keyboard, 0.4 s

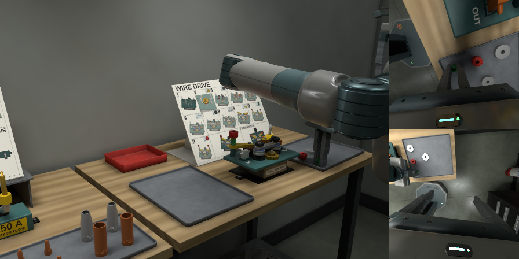R 698 178 1334, 0 100 0, 89 0 46, 128. L 443 479 1233, 0 100 -1, -50 1 86, 17. Base. Camera 499, 0 29 96, 100 -1 0

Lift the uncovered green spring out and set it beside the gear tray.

L> a1 z12
